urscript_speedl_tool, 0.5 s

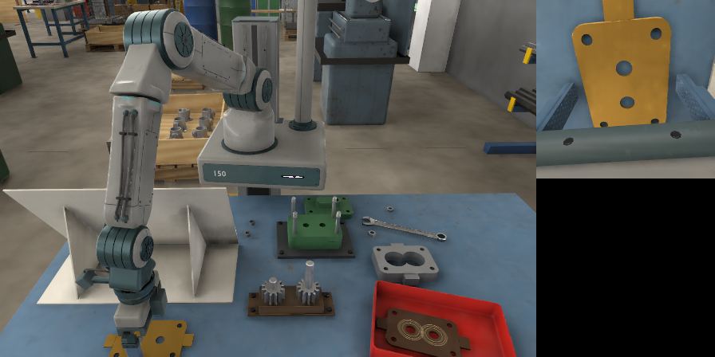R -236 620 463, -1 100 -1, 0 1 100, 108. Base. Camera 635, -1 51 86, 100 1 0

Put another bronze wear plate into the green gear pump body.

speedl(in_tool([0.000, -0.001, 0.001, 0.00, 0.00, 0.00]), a=5)
rq_move(98)
set_base([0.000, 0.000, 0.000])
